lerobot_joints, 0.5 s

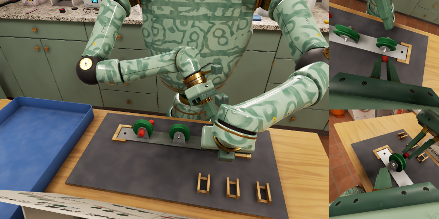R joints 61 15 -94 124 38 -89 61, 353 99 58, 50 54 -68, 86 -37 34, 0. L joints 75 18 -74 67 144 -139 -74, 463 113 58, -50 -3 -86, -4 100 -1, 16. Torso joints 332. Base. Camera 894 58 522, -76 -16 -62, -19 98 -2
{"right_j1.pos": 60.8, "right_j2.pos": 14.9, "right_j3.pos": -94.1, "right_j4.pos": 123.6, "right_j5.pos": 38.3, "right_j6.pos": -89.0, "right_j7.pos": 61.3, "right_grip.pos": 0, "left_j1.pos": 74.5, "left_j2.pos": 17.8, "left_j3.pos": -73.7, "left_j4.pos": 67.2, "left_j5.pos": 144.2, "left_j6.pos": -139.2, "left_j7.pos": -73.9, "left_grip.pos": 14, "t1.pos": 331.7, "forward.pos": 0.0, "left.pos": 0.0, "turn_left.pos": 0.0}

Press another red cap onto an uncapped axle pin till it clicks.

{"right_j1.pos": 60.3, "right_j2.pos": 15.9, "right_j3.pos": -96.3, "right_j4.pos": 121.5, "right_j5.pos": 30.2, "right_j6.pos": -81.8, "right_j7.pos": 58.1, "right_grip.pos": 0, "left_j1.pos": 73.8, "left_j2.pos": 15.8, "left_j3.pos": -74.5, "left_j4.pos": 63.4, "left_j5.pos": 147.1, "left_j6.pos": -141.1, "left_j7.pos": -76.5, "left_grip.pos": 0, "t1.pos": 331.8, "forward.pos": 0.0, "left.pos": -0.2, "turn_left.pos": 0.0}
